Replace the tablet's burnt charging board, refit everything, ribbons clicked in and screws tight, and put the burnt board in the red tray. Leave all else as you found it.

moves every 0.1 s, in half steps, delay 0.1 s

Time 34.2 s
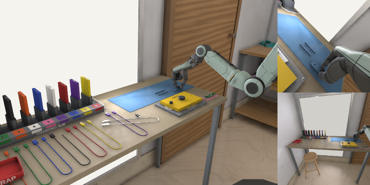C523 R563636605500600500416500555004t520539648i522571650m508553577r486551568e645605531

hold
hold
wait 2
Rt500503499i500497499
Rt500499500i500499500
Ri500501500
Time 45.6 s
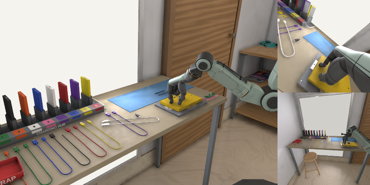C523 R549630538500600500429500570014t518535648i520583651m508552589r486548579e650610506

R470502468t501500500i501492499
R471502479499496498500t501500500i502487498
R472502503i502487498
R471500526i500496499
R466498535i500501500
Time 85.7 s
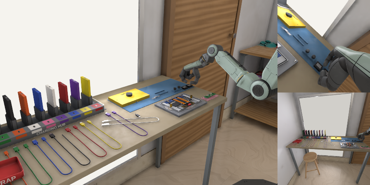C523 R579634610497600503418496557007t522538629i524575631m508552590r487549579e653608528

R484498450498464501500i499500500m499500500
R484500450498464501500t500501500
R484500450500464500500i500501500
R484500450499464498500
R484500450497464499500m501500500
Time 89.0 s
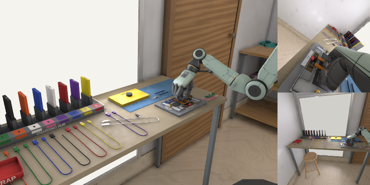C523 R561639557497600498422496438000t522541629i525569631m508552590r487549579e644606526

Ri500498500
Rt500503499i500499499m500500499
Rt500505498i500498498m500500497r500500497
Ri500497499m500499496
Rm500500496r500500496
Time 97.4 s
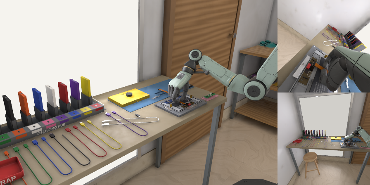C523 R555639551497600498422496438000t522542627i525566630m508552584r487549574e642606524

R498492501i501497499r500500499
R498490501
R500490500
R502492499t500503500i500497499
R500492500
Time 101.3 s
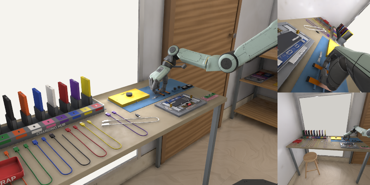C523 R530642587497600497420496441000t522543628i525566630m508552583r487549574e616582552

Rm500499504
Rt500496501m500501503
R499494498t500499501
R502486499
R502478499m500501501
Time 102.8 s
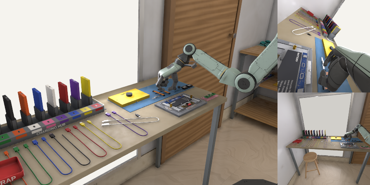C523 R541633575495600499402495481006t522538629i524575631m508553590r487548580e634601534

R533502463500538500500
R531500464500538500500
R531500464500536500500
R533502463500536500500
R533502463500538500500
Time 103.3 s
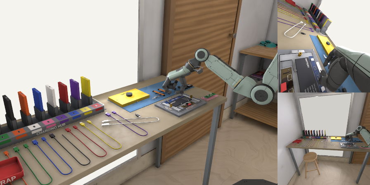C523 R550633565494600501402494517006t522538629i524575631m508553590r487548580e648609519

R533500463500538500500
R531500464500536500500
R530502462500536500500
R530502462500538500500
R531500464501538502500
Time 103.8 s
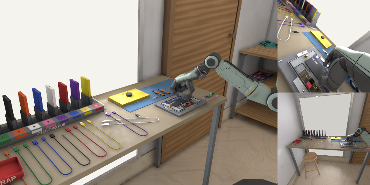C523 R559633555494600504414493551006t522538629i524575631m508553590r487548580e661612507

R531500464500536500500
R529502465498534501500
R527504469498532501500
R520506478500524500500
R512514487499514498500
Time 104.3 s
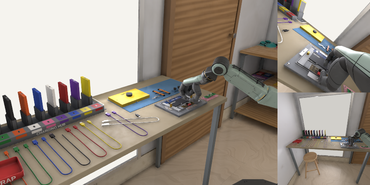C523 R568634546494600506436492576006t522538629i524575631m508553590r487548580e670612502

R504520494499506498500
R501522497
R500518500
R500512500
R502508499
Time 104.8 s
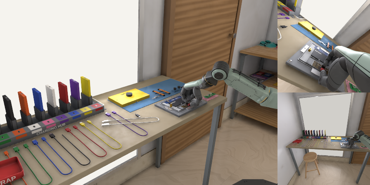C523 R568638545495600506439492579006t522538629i524575631m508553590r487548580e672612502

hold
R500502500
Ri499500501
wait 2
Rt500503500i500497501
Rt500505500i500496501
Ri501495500
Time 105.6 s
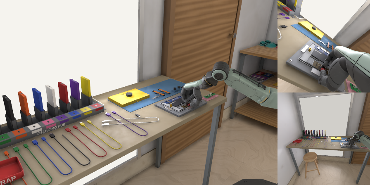C523 R568639545495600506439492579004t522540629i524572631m508553590r487548580e673612502

Rt500504499i501495500
Ri500495500
Rt500503500i500496501
Rt500500499i500499500
Rt501503497i501498498m500500497r500500498
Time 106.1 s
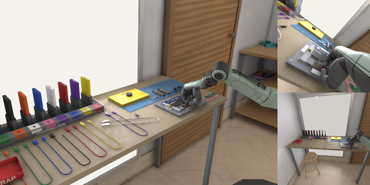C523 R568638545494600506439492579000t522543630i525567631m508553590r487548580e673612502

Rt501505496i501496497m500499496r500500496
Rm500500496
Rm500500496r500500496
Ri501495498m500500496r500500497
R500498500m500500496r500500497
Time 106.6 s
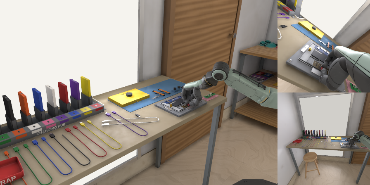C523 R568639545495600506439492579000t522543628i525567630m508552584r487548574e673612502

R500494500m500500496r500501497
R498488501
R496482500t500506498m500500496r500501497
R483480502
R462480505m500501497r500501498
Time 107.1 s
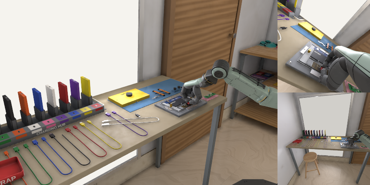C523 R568636545495600506439492579000t522543628i525567630m508553578r487550570e671612502

R437486509
R416494511m500501499r500502498
R404498515
R400498515
R399498513
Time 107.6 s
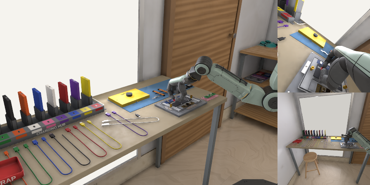C523 R547634548496600506439493579000t522544629i525567630m508554576r487552567e652611506

R399498513
R400502515501498502500
R400510515
R412518513
R433524509
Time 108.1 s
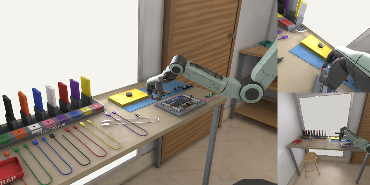C523 R522634551496600506438493578000t522544629i525567630m508554576r487552567e627603511

R455526505
R479526502
R494524501
R500518500
R500510500
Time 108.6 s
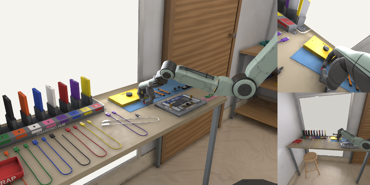C523 R511642553495600506438493578000t522544629i525567630m508554576r487552567e619599512

R500504500
hold
hold
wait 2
Rt500503499i500497499
Rt499500500i500499500
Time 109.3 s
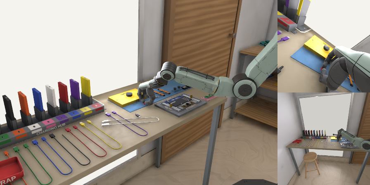C523 R511642553495600506438492578000t522544629i525567630m508554576r487552567e620599512

Rt500499500i500501500
hold
R500494500t501498500i500502500
R500488500t500496500i499505500m500499505r500498505
R502480499t500493500i499508500m500499507r500497507
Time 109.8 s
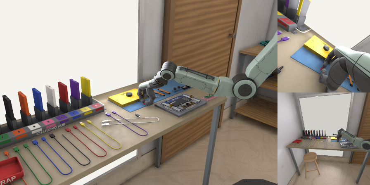C523 R511642553495600506438492578000t522542629i525569631m508554576r487552567e620599512

R506472499t500491501i498510500m500500507r500497508
R521470498t500494501m500500507r500499507
R543472496500498500500t500497500m500500506
R572480491m500500505r500500503
R595486488
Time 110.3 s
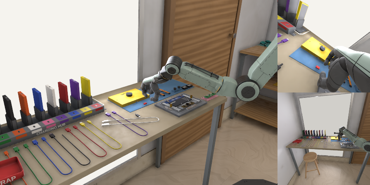C523 R518634552494600506438492578014t522533629i523580631m508553588r487549578e623601512

R605494487499498498500
R607500486
R609502485499498498500
R608502488
R605502487502498499500
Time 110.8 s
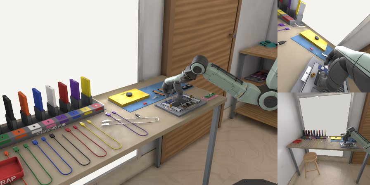C523 R547633548494600506436492577014t522533629i523580631m508553589r487548579e648610507

R597506487
R573512490499498498500
R546518494
R521522498
R506524499
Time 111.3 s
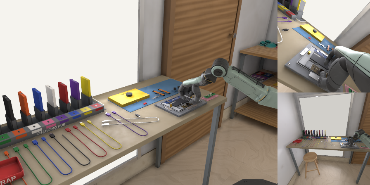C523 R567636546494600506435492576014t522533629i523580631m508553589r487548579e670612502

R500520500
R500514500
R500508500
hold
hold
hold
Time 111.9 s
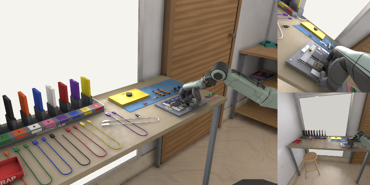C523 R567639546494600506435492576014t522533628i523579631m508553589r487548579e672612502

Ri500499500
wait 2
Rt500503500i500497500
Rt500505500i500495500
hold
Ri500495500
Rt500497500i500495500
Rt500498500i500499499
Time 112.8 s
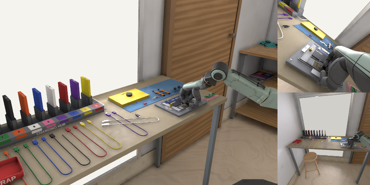C523 R567640546494600506435492576008t522537629i524574631m508553589r487548579e672612502

Rt501501499i501498498m500500499r500500499
Rt501503499m500500496r500500497
R500500500t500504499i500497499r500500496
R500498500t500504499i500496499m500500496r500500496
R500496500i500495498m500500496r500500497
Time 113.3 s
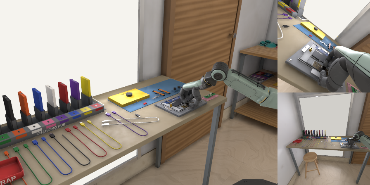C523 R567640546494600506435492576008t522536628i524574630m508553586r487548576e672612502

R500492500t501505498i501494498m500500496r500500497
R501488502t501506498m500500496r500501497
R502482504
R505480515i501494497m500500497r500501497
R513480534m500500497r500501497
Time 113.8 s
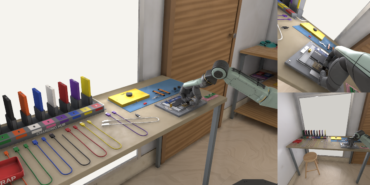C523 R567637546494600506435492576008t522536629i524573631m508553580r487549572e672612502

R523484555
R532490576m500501498r500501498
R535496588
R537498591
R538500593502498499500
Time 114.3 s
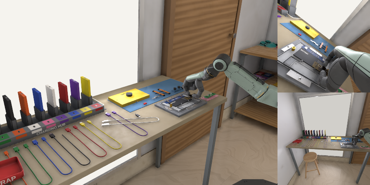C523 R573633560494600505435492576008t522536629i524573631m508554576r487551568e670612502

R538502593
R537506591
R536514589
R532520578
R526526561
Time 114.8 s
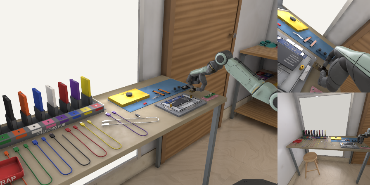C523 R584634586494600505434492575008t522536629i524573631m508554576r487551567e665612507

R517528538
R507526519
R502522504
R500518500
R500510500
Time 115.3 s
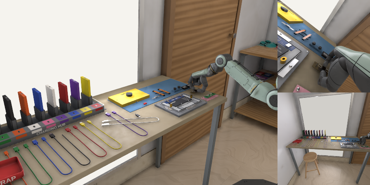C523 R589642598495600506434492575008t522536629i524573631m508554576r487551567e664612509

hold
hold
hold
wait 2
R500500500500498500500t500503498i500497499
Rt500500499i500499500
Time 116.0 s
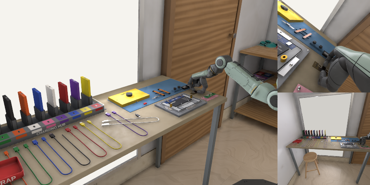C523 R589643598495600506434492575008t522536629i524573631m508554576r487551567e665612509

Rt500499500i500501500
hold
R500494500t500498501i500502500
R500488500t500496500i499505500m500499505r500499504
R499478498t500497500i499505500m500500507r500499506
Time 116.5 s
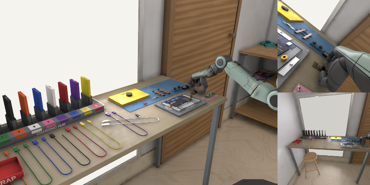C523 R589643598495600506434492574011t522534629i524575631m508554576r487551568e665612509

R504472496t500500499m500500507r500499506
R514468484500502500500m500500507r500499507
R528470470t500501500m500499506r500499506
R544476453
R555486441
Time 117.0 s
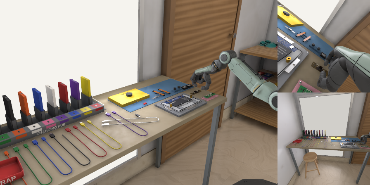C523 R593635593494600506434491575014t522533629i523579631m508553588r487549578e666612507

R553498442m500500501r500500501
R545508451499502498500
R529516468
R512520485
R504518496498500501500
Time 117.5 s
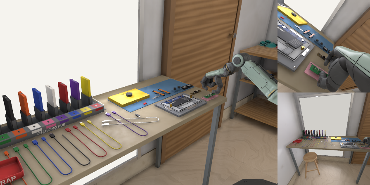C523 R605636581495600506435492576014t522533629i523579631m508552589r487549580e677611492

R500512500
hold
hold
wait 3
R501504502
R501508502
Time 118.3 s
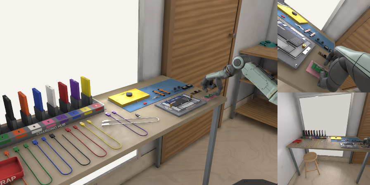C523 R605638581494600506435492576014t522533629i523579631m508553589r487549580e677611491

R500510500
R500510500
R500508500
R500506500
hold
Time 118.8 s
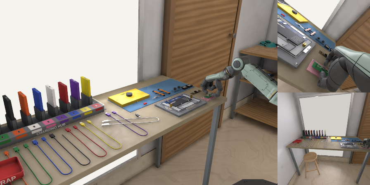C523 R605640581494600506435492576014t522533629i523579631m508553589r487549580e678611490

hold
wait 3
Rt500504500i501496500
Rt500505500i501495500
Ri501495500
Ri500495500
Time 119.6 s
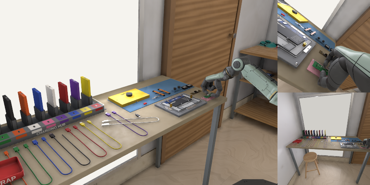C523 R605641581494600506435492576008t522537629i524575631m508553589r487549580e678611490

Rt500498499i500499499
Rt500500498i500497498m500500499r500500498
Rt501504497i501496497m500500496r500500496
Ri501495498
Rt501505498i501494498m500500496r500500497
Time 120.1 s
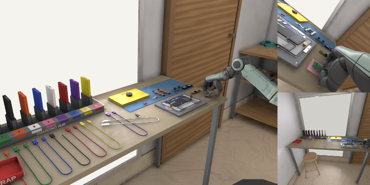C523 R605641581494600506435492576008t522536628i524573630m508553587r487549577e678611490

R500498500t500505498m500500496r500500497
R500496500m500500496r500500497
R500492500m500500496r500500497
R499486498m500500496r500501497
R496480497
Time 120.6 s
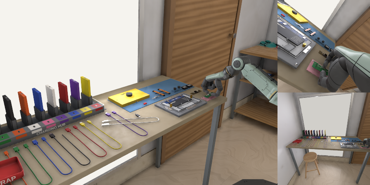C523 R605639581494600506435492576008t522536629i524573631m508553580r487549572e678611490

R485478488m500501497r500501497
R471476474
R454480458
R441488445m500501499r499502499
R433494438
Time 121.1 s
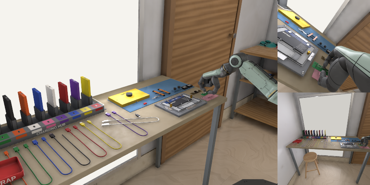C523 R597634574495600506435492576008t522536629i524573631m508554577r487550568e678611492

R430498437
R429500435
R427500431
R429502435
R437508442
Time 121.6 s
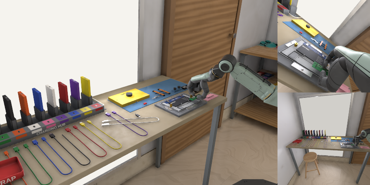C523 R577633555495600506435492576009t522536629i524573631m508555576r486552568e677612499

R450512454
R468514471
R484516486
R495512494
R499508498
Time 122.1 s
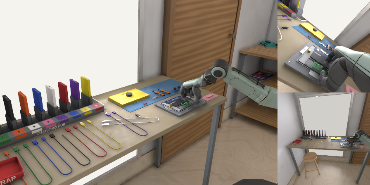C523 R567637546495600506435492576009t522536629i524573631m508555576r486552568e671612502

hold
hold
hold
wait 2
R500502500500502500500
R502504499
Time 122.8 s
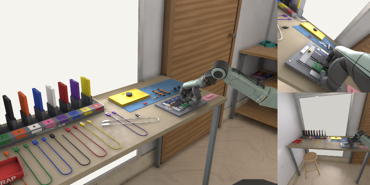C523 R567638546494600506435492576009t522536629i524573631m508555576r486552568e672612502

R502506499500502500500
R502506499
R500506500500502500500
R500506500
hold
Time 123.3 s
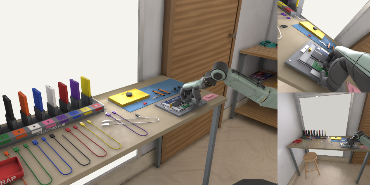C523 R567639546494600506437492577009t522536629i524573631m508555576r486552568e672612502

hold
R500504500
hold
hold
R500502500
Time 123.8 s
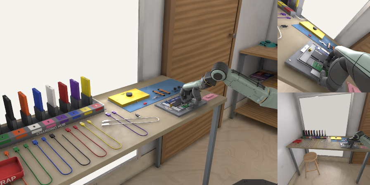C523 R567640546494600506437492577008t522536628i524573631m508555576r486552568e672612502

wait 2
Rt500502499i500497498
Rt500500499i500499500
Rt500499500i500501500
hold
Rt500498500i500502500
Ri500502500
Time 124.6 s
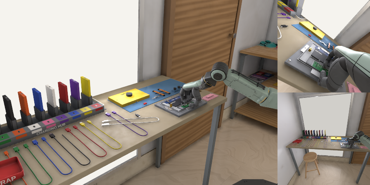C523 R567640546494600506437492577009t522536628i524574631m508555576r486552568e672612502

Rt500497501
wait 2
Rt500498501
hold
R500496500t500498501
R500492500
R500484500i500501500m500499502r500499502
R497478499t500502500i500502500m500499506r500498506
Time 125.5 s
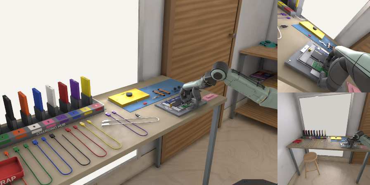C523 R567639546495600506437492577014t522532629i524576631m508555576r486552568e672612502

R487476500m500500507r500499506
R470480504t500502500m500500507r501499506
R445488507m500499506r501499505
R422494510m500499505r500498505
R407496511500502500500m500499504r500499503
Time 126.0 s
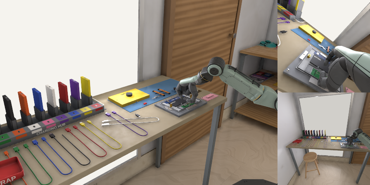C523 R561634547494600506437492577012t522534629i524578631m508553586r487550576e664612504

R398498511
R398500511500502500500
R398500511
R398500511501502502500
R401504512
